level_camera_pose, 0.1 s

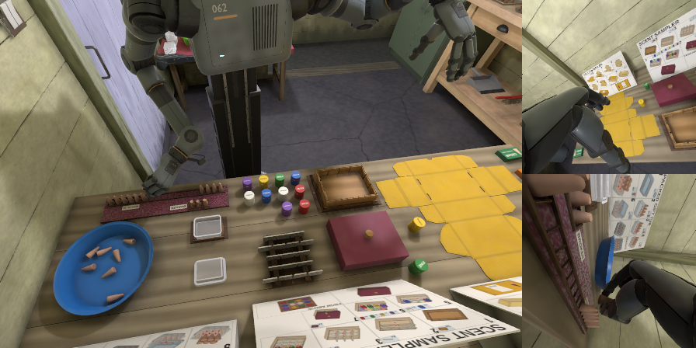R -370 665 463, -83 54 -15, 9 -15 -98, 2, tips 17 32 124, 24 58 125, 6 44 70, -13 41 62. L 442 325 616, 1 100 -1, -50 1 86, 96, tips 17 13 122, 29 -106 123, 6 -107 125, -18 -107 121. Base. Camera 1551, 0 78 62, 100 1 0
R407666366417554485509485402002t500500500i500500500m500500500r500500500 L610581404501600499450501586096t500500500i500500500m500500500r500500500 B500500500

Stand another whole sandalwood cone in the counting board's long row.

R406671367409533476515472405000t501503499i500497499m500500501
